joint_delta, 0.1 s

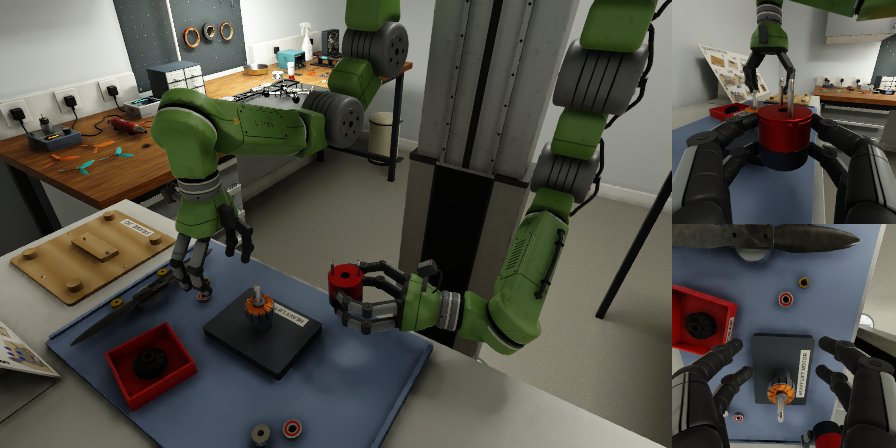R joints 6 -15 54 71 124 142 -66, 470 -239 115, 0 0 -100, -100 -8 0, 84, tips 19 -53 147, 18 47 146, -18 46 146, -18 -47 146. L joints 0 -12 -8 89 122 -88 4, 369 -43 90, 29 -96 0, -96 -29 0, 50, tips 19 33 146, 18 -33 145, -18 -33 145, -18 34 146. Torso joints 830. Base. Camera 784 212 549, -69 -46 -56, -56 83 0

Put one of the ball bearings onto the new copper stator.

R516512474500521474512482t500508500i500487487m500487486r500513487 L500500500500500500500486t500459482i499555469m499554470r499444469 B500500500
